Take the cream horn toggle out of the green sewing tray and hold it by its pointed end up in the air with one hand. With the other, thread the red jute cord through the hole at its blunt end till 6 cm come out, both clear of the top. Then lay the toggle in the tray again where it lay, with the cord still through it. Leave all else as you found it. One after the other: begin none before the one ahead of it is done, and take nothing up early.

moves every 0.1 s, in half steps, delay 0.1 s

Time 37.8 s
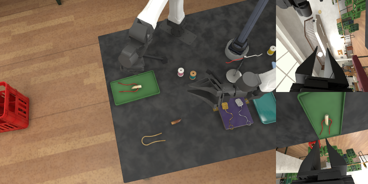C568 R473755374460591487519495402020 L526724340405477481491582443025

hold
hold
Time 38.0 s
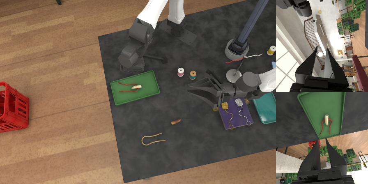C568 R473755374460591487519495402020 L526724340405477481491582443025

done
